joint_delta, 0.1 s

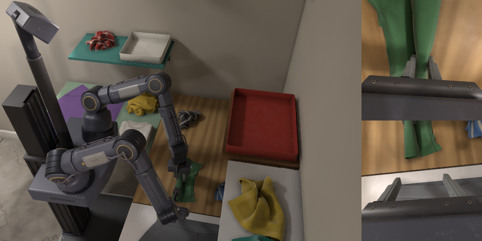R joints -12 65 -40 91 -113 -58 33, 507 -156 830, 3 57 -82, 100 -5 0, 90. L joints -7 69 7 90 -52 34 -37, 488 60 764, 3 0 -100, -100 6 -3, 23. Torso joints 568. Base. Camera 681 -927 2154, -13 70 -70, 99 16 -2

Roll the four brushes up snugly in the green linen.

L498497500503501501501497 B500500500
